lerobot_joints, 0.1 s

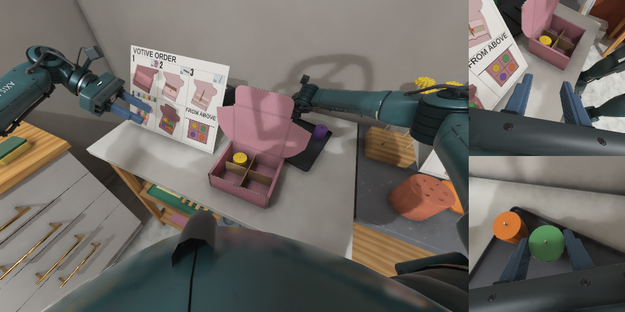R joints 82 40 -104 66 -127 39 60, 699 -334 57, 68 -12 -73, -17 -99 0, 46. L joints 75 38 -64 59 -54 92 -82, 547 170 212, -21 -79 -57, -97 25 0, 40. Torso joints 431. Base. Head -9 49. Camera 107 -12 505, 65 -10 -76, -16 -99 0
{"right_j1.pos": 81.6, "right_j2.pos": 40.1, "right_j3.pos": -104.4, "right_j4.pos": 65.5, "right_j5.pos": -127.4, "right_j6.pos": 38.8, "right_j7.pos": 60.1, "right_grip.pos": 42, "left_j1.pos": 74.7, "left_j2.pos": 37.9, "left_j3.pos": -63.8, "left_j4.pos": 59.2, "left_j5.pos": -53.9, "left_j6.pos": 92.2, "left_j7.pos": -81.9, "left_grip.pos": 36, "t1.pos": 430.8, "forward.pos": 0.0, "left.pos": 0.0, "turn_left.pos": 0.0, "pan.pos": -9.1, "tilt.pos": 49.1}

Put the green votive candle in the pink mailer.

{"right_j1.pos": 87.5, "right_j2.pos": 43.7, "right_j3.pos": -105.7, "right_j4.pos": 72.8, "right_j5.pos": -124.3, "right_j6.pos": 44.2, "right_j7.pos": 60.4, "right_grip.pos": 36, "left_j1.pos": 74.7, "left_j2.pos": 38.0, "left_j3.pos": -63.8, "left_j4.pos": 59.3, "left_j5.pos": -53.9, "left_j6.pos": 92.2, "left_j7.pos": -81.8, "left_grip.pos": 36, "t1.pos": 430.9, "forward.pos": 0.0, "left.pos": 0.3, "turn_left.pos": 0.0, "pan.pos": -9.0, "tilt.pos": 49.1}
